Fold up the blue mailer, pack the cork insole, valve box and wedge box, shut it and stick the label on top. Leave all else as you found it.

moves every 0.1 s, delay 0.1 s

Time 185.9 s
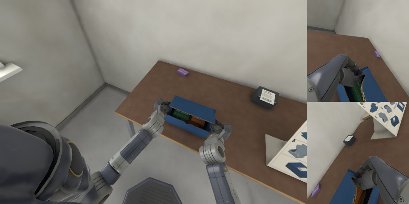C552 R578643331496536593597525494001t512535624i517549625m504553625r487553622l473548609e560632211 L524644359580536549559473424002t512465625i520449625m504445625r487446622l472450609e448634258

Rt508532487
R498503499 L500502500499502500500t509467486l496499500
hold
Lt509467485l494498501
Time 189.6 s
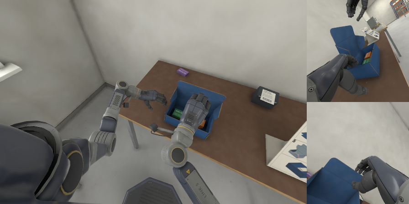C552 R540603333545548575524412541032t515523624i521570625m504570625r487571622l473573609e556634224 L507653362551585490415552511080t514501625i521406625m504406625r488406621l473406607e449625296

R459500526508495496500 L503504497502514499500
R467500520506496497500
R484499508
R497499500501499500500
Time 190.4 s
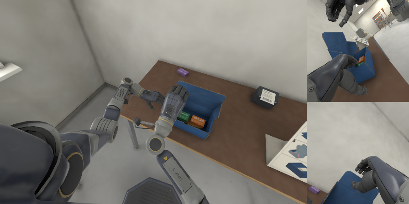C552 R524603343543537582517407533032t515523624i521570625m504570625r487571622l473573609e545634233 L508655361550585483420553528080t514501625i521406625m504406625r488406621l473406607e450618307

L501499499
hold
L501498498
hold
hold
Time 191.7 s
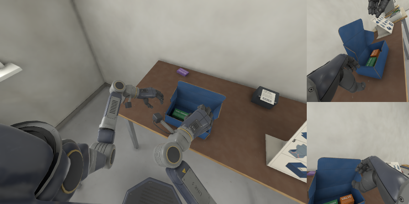C552 R545610322526566570580444522029t515525624i521569625m504569626r487570622l473572609e551635228 L504643361543590500413541471043t515485625i521427625m504426626r488427621l472425609e449630284

R537522490498514532500 L500491492492468503500t500494499i500505499m500503499l500503500
R538524493498513532500 L501492490491468502500t500498500i500503500m500503500
R537525496498513532500 L502493490491468502500t500494499i500503500m500502500
R536525499497513532500 L502493490491467502500t501484496i500507498m501504499
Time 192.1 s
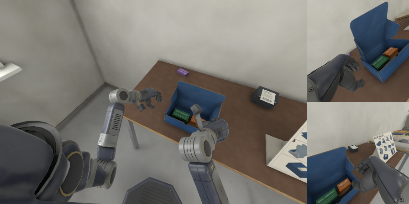C552 R563622317501576565600497502029t515525624i521569625m503569625r487570622l473572609e552635225 L504639357535593508441529425032t515477624i521431625m504430625r488430621l472428609e452634267

R534524509498512530500 L501493491491467501500t500496500i500502500m500501500
R529521518499510526500e477497530 L500494492491468501500t499503501i500498500
R517511514499506516500e482497525 L500494492491468501500t499508502i500495501m500498501
R504503505 L501494493490468499500
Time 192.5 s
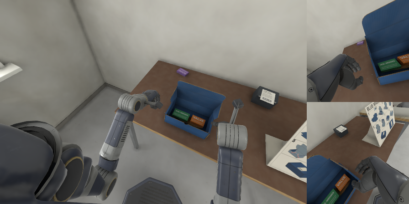C552 R575631322480573565591538485030t515525624i521569625m503569625r487570622l473572609e545634235 L504637354528595511483516403025t515473624i521433625m504432625r488431621l472428609e452634266

L503494494490470493500
L505496495490472488500
L507497496489474484500
L508497497489475480500
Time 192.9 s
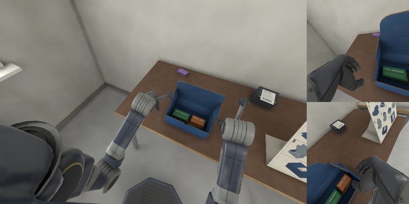C552 R576632322479573565591539485030t515525624i521569625m503569625r487570622l473572609e545634235 L506635351535593510528500404030t515475624i521431625m504431626r488431621l472428609e455634272

L509498497490475479500
L510498498490476480500
L515496504490478480500
L519494510492480483500e509495520
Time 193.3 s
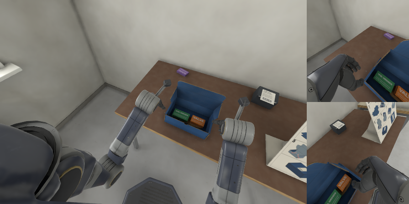C552 R576632322479574564591539485030t515525624i521569625m503569625r487570622l473572609e545634235 L512633351558580513556472422030t515475624i521431625m504431626r488431621l472428609e458633275

L513496508495488490500
hold
L500499499
R499499498
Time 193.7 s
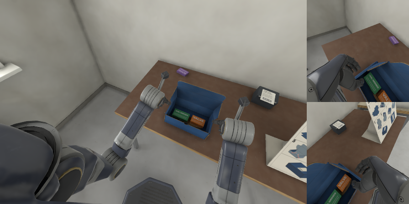C552 R576632322479574564591539485030t515525624i521569625m503569625r487570622l473572609e545634235 L516632354566573518563460433030t515475624i521431625m504431626r488431621l472428609e459632279

hold
hold
R505498512t500505500i500496500m501495500r500495500l500495500 L507497510t500495500i500504500m500506500r500504500l500505500
R510495523 L514494520501501500500
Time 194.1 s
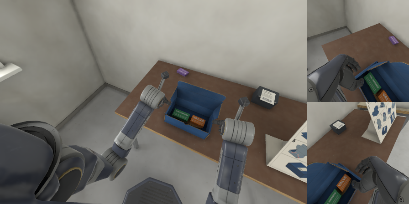C552 R576632322479574564591539485030t515525624i521569625m503569625r487570622l473572609e545634235 L517632354566573518563460433030t515475624i521431625m504431626r488431621l472428609e459632279

R512494528i500496500m500495500r500495500l500495500 L517493525t500495500r500504500l500505500
R511494529t500504500i500496500m500495500r500495500l500495500 L518494525t500496500i500504500m500506499r500504500l500505500
R510493528t500504500i500496500m500495500r500495500l500495500 L518493523t500496500i500504500m500506500r500504500l500505500
R509493525t500504500i500496500m500495500r500495500l500495500 L516493521t500496500i500504500r500504500l500505500
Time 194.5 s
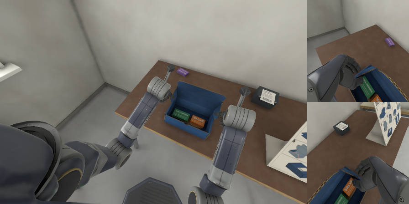C552 R581629335479574564591539485018t515531624i521564625m504563625r487563622l473565609e539629252 L525629365566573517562460432017t515469624i521436625m504439625r488436621l472435609e466626291

R506495514t500504500i500496500m500495500r500495500l500494500 L509495512t500496500i500504500m500505500r500504500l500505500
R502498504t500504500i500496500m500495500r500495500l500494500 L503498503t500496500i500504500m500505500r500504500l500505500
R499499499t500504500i500495500m500495500r501500500l500494500 Lt500496500i500504500m500501499r500504500l500505500
Rt500504500i500495500m500500499r500502500l500494500 L500499498t500496500i500504500m500500499r500504500l500505500
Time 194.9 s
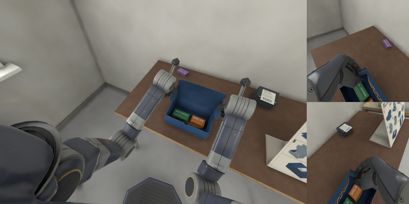C552 R584628340479574564591539485009t515535624i521559625m504558626r487558622l473559610e539627256 L528628370566573518562461432009t515465624i521440625m504443626r488440621l472441609e468624294

Rt500499500i500495500m500500499 Lt500501500i500504500r500504500l500505500
Rt500499500i500495500m500500499r500501500 Li500504500r499500500
Rt500502499i500498500r500499500 Li500505500r500499500
Rt501513496i499495498m500497499r500498499 L500499499500499500500t500498499r500501500
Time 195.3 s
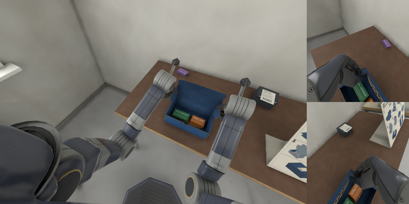C552 R583628341479574564591539485006t515535625i521554626m504558625r487560622l472554610e539627256 L528628370566573518562461432007t515466625i521445625m504442625r487443622l472446609e468624294

R498500500501506503500t502523491i499490495m500494497r500497499l500499499 L501499498498494498500t501487496i500504498m500502499r500502499
R497500500502512506500t503528488i499486493m500492497r500496499l500498499 L502500497496488495500t502477492i499509495m500505498r500503499
R496500500503514508500m501492496 L503500497495486494500t503471488i499513493m500507497r501505498l501502499
R496501499504513507500m501491496 L502501496497487493500t504473488
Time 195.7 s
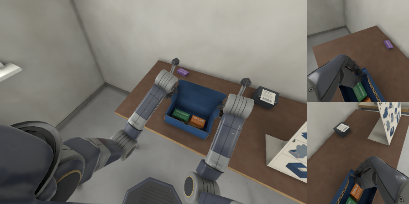C552 R583628341482572567588543478002t515538624i521553625m504558625r487558621l472553609e538627257 L529628370566572522566457439003t515463624i521447625m504443625r487442622l472446609e469624294

R494507493510508501500r501496499 L497506491505492491500i499511495
R492513485516503495500 L492513485513497490500
R492516481518499492500 L490517482517500490500l500501500
R493518482517497491500 L490518483517503491500m501508497
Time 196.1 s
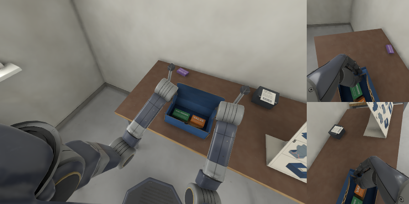C552 R580631338492560580585546474002t515538624i522552625m505558625r488558622l472553609e542633237 L528631366572559537568454442002t514463624i522449624m504443625r488442622l472447609e462631279

R494520484516495489500 L490521485517505493500
R495523485514494488500 L491523487518506495500
R495526486513493488500 L491526488518506496500
R496527487512493488500t505526488i498489495r500495498l501498499 L492527490516506496500
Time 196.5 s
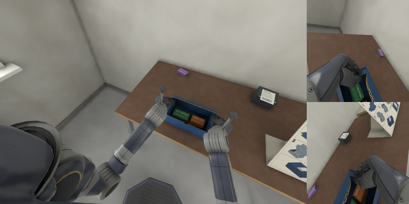C552 R577639333496542591594533489002t514538624i522552624m505557625r488558622l472553609e562633213 L524639361579541546560467427002t514462624i522448624m505443625r488443622l472447609e451635259

R497519491507495493500 L495519493510504498500
R499508496502498498500
hold
Ri500487494r500498499l499501501
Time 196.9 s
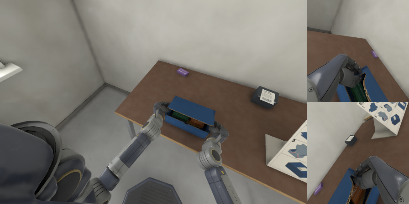C552 R576645330496533594597524496002t514538624i520553625m505557625r488556621l474551608e567631208 L523645358581533548556476421002t514462624i522448624m505444625r488445621l474449609e448634253

Lt504480492i498509496m500506497r500501500l498499500
Lt501493498i499503499m500502499l499500500
R501502498 L498501500t500501500i500499500m500499500r500499500l500499500
Ri497488495l497501500 Lt500502500i501498500m500497500r500498500l500498500
L498500498t500502499i501497500m500496500r500496500l500496500
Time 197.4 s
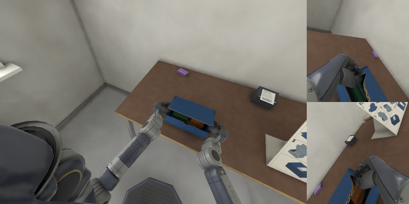C552 R576645330496533594597524496002t515538624i522553625m505557625r487556621l475551609e567631208 L523645358581533548556476421005t514465624i521447624m505444625r488445621l474448608e448634253

L492497488498499497500t500502499i501495500m500495500r500495500l499495500
L484494479497497495500t501510500i500487501m500490501r500491500l499486501
L477493483498497495500t501510500i499487501r500490500
L472494493499498497500t502508500m499493500r500491500
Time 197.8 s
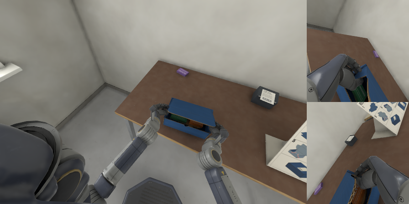C552 R576645330495533594597524497000t515539623i519552624m505555624r487556621l475552609e567630208 L517643352582530549557470423029t514478624i522435625m505433626r488435621l473436609e444633245

Rt505526489i501489495m500495498l496499500 L467497504499499498500l499492500
L466497513499500501500t502496499
L482489517500505513500t501496500i500499500
Rt504525489m500494497l494500501 L498480518501510525500t500496500l500499500
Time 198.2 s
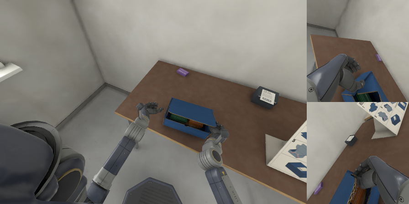C552 R577645330495533594597524497000t516539624i522553625m505555625r487556621l475552608e568630208 L505641356580536547557473423033t515479624i521431625m504431625r488430621l472428609e445632244

L505475518501512531500
L505475518501511532500r499500500
Ri498489495l494502500 L505476518501511532500
L506477518501511532500
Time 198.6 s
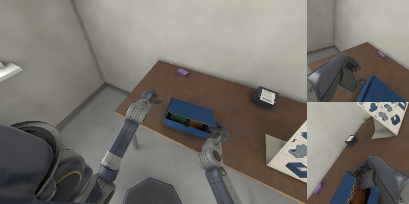C552 R576645330495534594597524497000t516539624i522553625m504555624r487556621l475552609e567630208 L507631364562570535549500413031t515476624i521431625m504431625r487430621l473428609e454635262

L506477518501511532500
Rl493500501 L507478517500512531500
L511480515500512529500
L516483511500513526500
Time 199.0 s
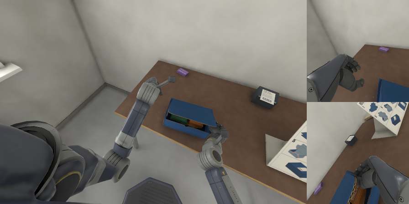C552 R576645330495534594597524497000t516539624i521553625m504555624r487556621l475552609e567630207 L509623371530591528528519406031t515476624i521431625m504431625r487430621l473428609e465630282

L527490505498516521500
Rr501497499l493501500 L538497499495518515500
L545502494494519511500
L548507491493520510500
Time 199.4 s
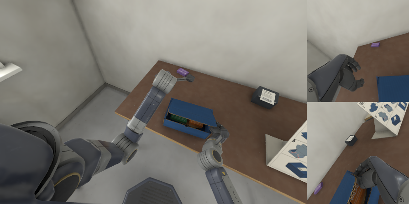C552 R576644330495534594597524497000t516539624i521553625m504555624r488555621l474552609e567630207 L524621371511598517498517402031t515476624i521431625m504431625r487430621l473428609e473623293

L548513489493522509500
L542518488494522508500
L524518489497517504500
Rr500498499l492501501 L506517490499513501500
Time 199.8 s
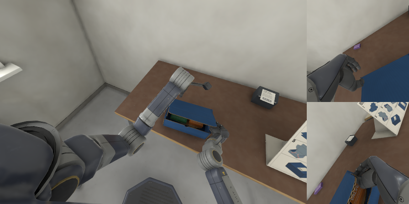C552 R576645330495533594597524497000t516539624i521553625m504555624r488555621l474552608e567630207 L540628366502600506467507406031t515476624i521431625m504431625r487430621l473428609e477620297

L498516491500511499500
L497515491500511499500
L497514492500511499500
L498513492500511500500
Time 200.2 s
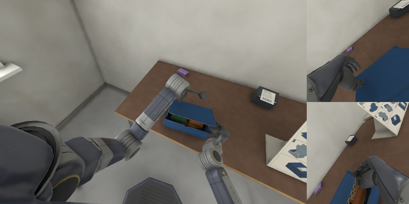C552 R576644330495534594597524497000t516539624i521553625m504555624r488555621l474552609e567630207 L540634363503600506453507412031t515476624i521431625m504431625r487430621l473428609e474623294

L498508495500507500500
Ri499490496l491501500
R500503499
hold
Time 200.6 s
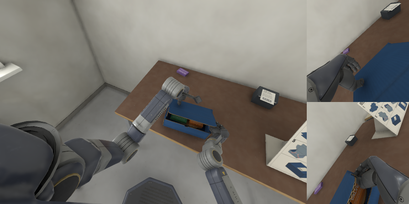C552 R576644330495534594597524497000t516539624i520553625m504555624r488555621l474553608e567630207 L539637362504600506445507416030t515476624i521431625m504431625r487430621l473428609e471625292

Rt502519493i500492497m500496498l494500501
Rt501506498i500497499m500499499r500499500l498500500 Lt499500501
R500502499t500499500i500501500m500501500r500501500l500501500
Rt500498500i500502500m500502500r500502500l500502500
Rt500498499i500504500m500504500r500504500l500504500
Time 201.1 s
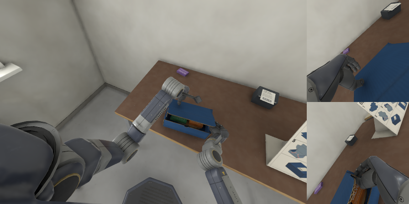C552 R576645330495534594597524497004t516536624i521554625m504556624r488556621l475553608e567630207 L539637362504600506446507416030t515476625i521431625m504431625r487430621l473428609e471625292

Rt500497499i500505500m500505500r500505500l499504500 L500499499
Rt500488500i500514501m500513501r500512501l496522500 Lt501500499
Rt499486500i500513500m500511501l495522500
R499499497501500501500t499490501r500508500l496519500
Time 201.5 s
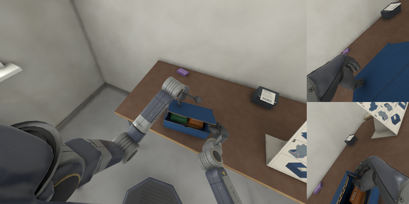C552 R576645330495534594597525497025t516526624i521566625m504567625r488567622l472571609e567630207 L539637362504600506446507416030t515475624i521431625m504431625r487430621l473428609e471625292

R495496486501501503500t500497500i500505500l500504500
R493493474502503505500r500502500l501497501e519490484
R500493471502503504500t500501500
R511494475502502503500 L499501498501501500500
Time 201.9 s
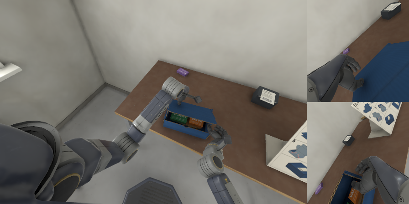C552 R575643321496531595595530494032t515523624i521570625m504570625r488571621l472574609e574626201 L539637362504600506446507416030t515475624i521431625m504431625r487430621l473428609e471625292

R523497479e504487475 L499507496500506500500
R528497483499499499500e494489474 L498514493500511500500t500501501
R520491491496496490500e492494484 L497518491500512500500
R509483497493492481500 L497517491500513500500
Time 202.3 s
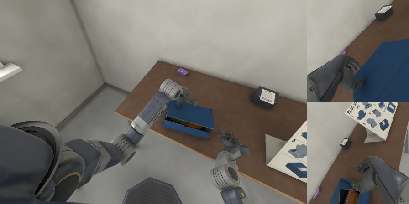C552 R585641314496533594597526496032t515523624i521570625m504570625r488571622l472573609e573622191 L539642360505600506435507424028t516474624i521431625m504431625r487430621l473428609e468626290

R504479500490490477500 L497517492500513500500t499503501
R504479501490491476500 L498518492500513500500t499504501
R503479501491491476500 L499518493500513500500t498505501
R503479501491490477500e514496502 L498517494499512500500t499506501
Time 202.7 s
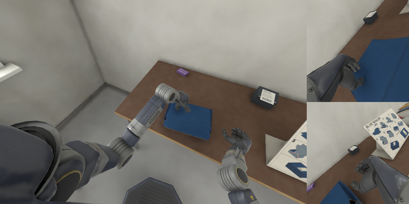C552 R587634314496547588600495507032t515523624i521570625m504570625r488571622l472573609e576621191 L539647357506600505423508436027t515473624i521431625m504431625r487430621l473428609e466628288

R503479501490490477500e517495503 L498511496499508500500
R503479501490491476500e516494503 Lt499507501
R503479500491491476500e516492502
R503480500491490476500e518491502 L498500498500501500500
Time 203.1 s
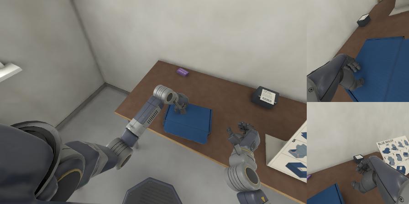C552 R589625314503560580590463524032t515523624i521570625m504570625r488571622l472573609e582618192 L539651356506600504418507444030t515475625i521431625m504431625r487430621l473428609e464628288

R502480500491490477500e520490503 L499492499500507500500
R502479501491491477500e522488504 L501483502500513500500
R502480501491491476500e524485505 L503478504500516500500t501500499
R502482501491491478500 L504478505500516500500t501499499
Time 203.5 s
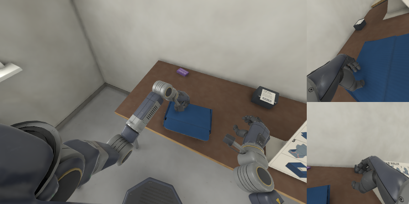C552 R591617314515568572567440543032t515523624i521570625m504570625r488571622l472573609e591614193 L539646356506600503411507455034t514480625i521431625m504431625r487430621l473428609e465627291

R501488500495494487500 L504479507500516500500t501497499
R499495499499498495500 L504480509500516500500t500497500
R499499499500500499500 L505481510500516500500
L506482513500514499500
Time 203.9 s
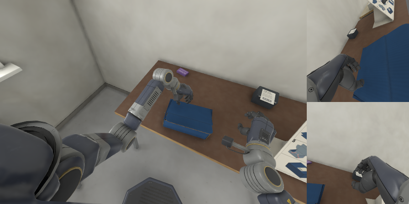C552 R592613314521570569553433552032t515523624i521570625m504570625r488571622l472573609e598609194 L542637360506600501403506479031t515477624i521431625m504431625r487430621l473428609e468620301

L507480519500511499500
L508480522500508500500
L505486514500505500500
hold
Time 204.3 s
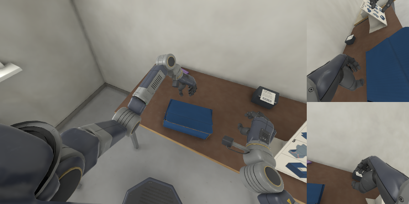C552 R592613314521570568553433552032t515523624i521570625m504570625r488571622l472573609e598609193 L545629368507600500400507495030t515476624i521431625m504431625r487430621l473428609e473608313

hold
hold
hold
hold
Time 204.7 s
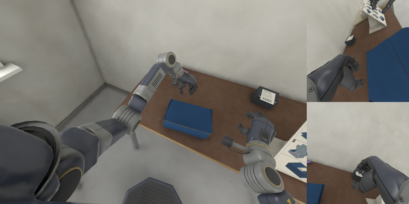C552 R592613314521570569553433552032t515523624i521570625m504570625r488571622l472573609e598609194 L546629368507600500400507495030t515476624i521431625m504431625r487430621l473428609e473608313

L499500500
R498500499 L498500500
hold
hold
hold
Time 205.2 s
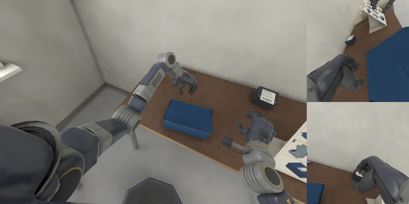C552 R592613314521570569553433552032t515523624i521570625m504570625r488571622l472573609e598609193 L545629368507600500400507495030t515476624i521431625m504431625r487430621l473428609e473608313

R482506492504499495500e492503494 L484501496500501498500t500508500i500492500m500492500r500492500l500491500
R464512485508498489500e487504489 L468503493500502495500t500517500i500483500m500483500r500483500l500483500
R454513482510497487500e492503495 L460503491500503494500t500524500i500477500m500481501r501481501l500480498
R451513482511497487500e500504505 L459503491500503494500m500482500r500483500
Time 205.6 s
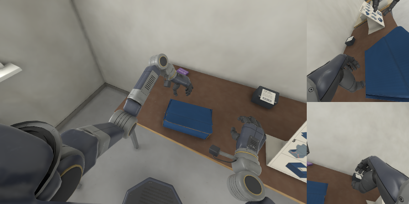C552 R582616311527562574545424547032t515523624i521570625m504570625r488571622l472573609e594610191 L537630367512599500401512497052t515486625i521419626m504419625r487419622l472415610e469612310

R453515482511496487500 L461504491500503495500m500490500r500490500l500494498
R454515483510496487500 L462504491500503495500l500496499
R455514484510496488500 L462503491500504495500i500499500
R454513486511496488500 L462504491499504495500
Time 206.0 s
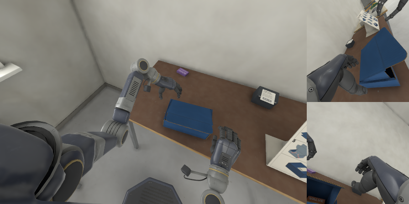C552 R563622304533543584526410536032t515523624i521570625m504570625r488571622l472573609e594612195 L520631363520598500402520501080t515501625i521406626m504406625r487406622l472405607e460619304

R454512495510497489500 L465507491499503494500
R455509505509498492500 L470511490499504493500
R456507513509499494500 L478518489499505492500
R456505518509499495500 L486524488499505490500
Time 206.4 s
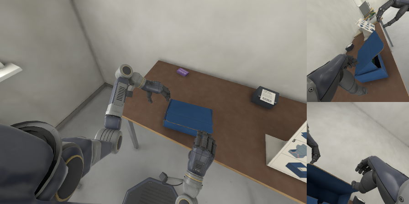C552 R541626305535523591511403520032t515523624i521570625m504570625r488571622l472573609e583625207 L506636358532595497406532508080t515501624i521406626m504406625r487406622l473406607e454625296

R457505521508498495500 L492528487499505489500
R458504521508498495500 L495530487498506489500
R458504521508498496500 L497532486498506489500
R459504520508498497500 L497531486499506489500
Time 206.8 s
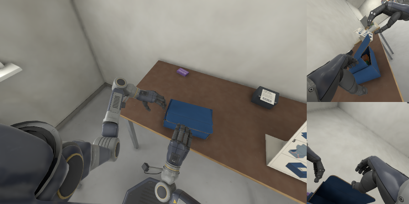C552 R522627314534508594503400508032t515523624i521570625m504570625r488571622l472573609e566633219 L504650353547588492413548515080t515501624i521406626m504406625r487405622l473406607e453628290

R473503513505499498500 L498520491499504493500
hold
hold
hold
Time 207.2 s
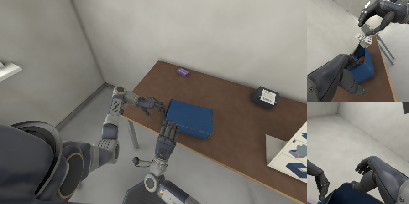C552 R515628318534503594501400503032t515523624i521570625m504570625r488571622l472573609e559634223 L504655350552584489417554517080t515501624i521406626m504406625r487405622l473406607e453628289

hold
hold
hold
L501499499
